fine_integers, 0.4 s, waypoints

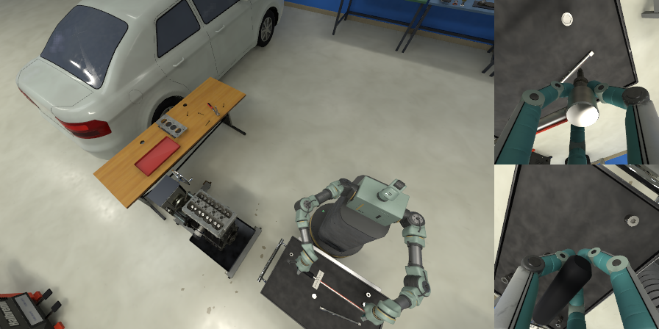R 650 -223 1013, 25 3 -97, -97 0 -25, 5, tips 0 -10 146, 9 5 146, -9 5 148. L 659 185 1039, 16 5 -99, 2 100 6, 14, tips 0 23 145, 11 -5 146, -9 -3 145. Base. Camera 827 -358 2515, -37 -34 -87, -56 83 -9
65013,-22254,101278,-20746,20687,-2288,490,0,-1035,14636,883,497,14638,-946,535,14782,65928,18521,103935,360,29802,852,1448,0,2349,14518,1148,-469,14571,-920,-344,14524,0,0,0

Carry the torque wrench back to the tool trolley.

61527,-23444,96100,-20912,21383,-1752,61,0,-710,14462,819,540,14640,-768,27,14507,62335,15943,104802,483,30335,3290,2641,-100,-1223,12136,-1548,1835,12071,2073,1869,11622,-13,13,2
